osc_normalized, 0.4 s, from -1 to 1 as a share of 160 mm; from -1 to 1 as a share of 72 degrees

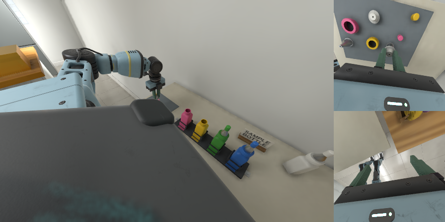R 352 -363 251, 0 -1 -100, 0 -100 1, 110. L 377 596 95, -1 1 -100, 99 14 0, 19. Base. Head 58 47. Camera 133 68 560, 36 59 -73, 85 -52 0

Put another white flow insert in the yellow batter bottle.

[0.000, 0.000, 0.000, 0.000, 0.000, 0.000, -1.00, 0.127, -0.504, 0.231, 0.004, -0.001, 0.102, 0.76, 0.000, 0.000, 0.000, 0.000, 0.000]
